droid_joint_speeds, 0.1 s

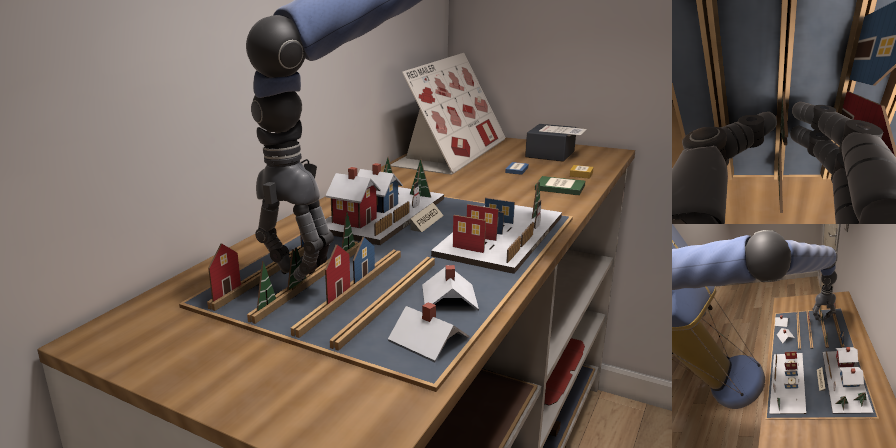R joints 96 9 -117 78 -67 14 -23, 834 45 59, -6 0 -100, -100 -5 6, 16, tips 0 -20 176, 15 19 178, -15 19 178. Torso joints 779. Base. Camera 197 791 513, 55 -75 -37, -81 -58 -4

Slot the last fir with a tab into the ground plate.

[0.00, 0.00, 0.00, 0.00, 0.00, 0.00, 0.00, 0.91, 0.000, 0.020, 0.005, 0.000, -0.016, 0.004, 0.000, -0.031, 0.000, 0.000, 0.000, 0.000, 0.00]
